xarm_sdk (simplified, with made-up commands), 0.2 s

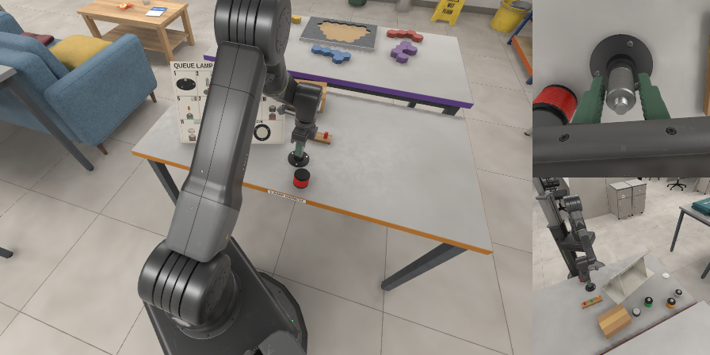R 310 -517 59, 0 0 -100, 47 -88 0, 36. Base. Head -37 54. Camera -111 -47 734, 47 -35 -81, -60 -80 0
arm.set_servo_cartesian([310.1, -517.2, 58.6, -179.8, -0.1, 27.9])
arm.set_gripper_position(276)
base.move(0.0, 0.0, 0.0)
head.move(-36.8, 54.1)

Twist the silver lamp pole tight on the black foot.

arm.set_servo_cartesian([310.2, -517.4, 59.4, -179.8, -0.2, 27.9])
arm.set_gripper_position(0)
